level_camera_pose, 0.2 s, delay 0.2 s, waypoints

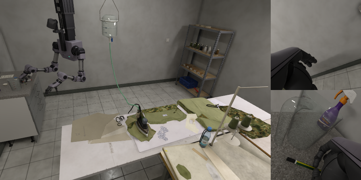R -1424 1007 1762, 0 100 1, -79 1 -62, 0, tips 15 38 108, 21 53 110, 5 45 65, -12 42 58, -28 39 52. L -866 911 1410, -12 95 -27, 67 28 69, 96, tips 15 12 123, 26 -105 124, 5 -106 125, -16 -106 122, -40 -102 103. Base. Camera 1890, 4 50 87, 100 -7 0
R144752690500600501421501438000t500500500i500500500m500500500r500500500l500500500 L283728602488595473567528569096t500500500i500500500m500500500r500500500l500500500 B500500500

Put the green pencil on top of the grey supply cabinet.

R144758691500600500421500438000t501505498i500495497l500499501 L283728602487595473568529568096
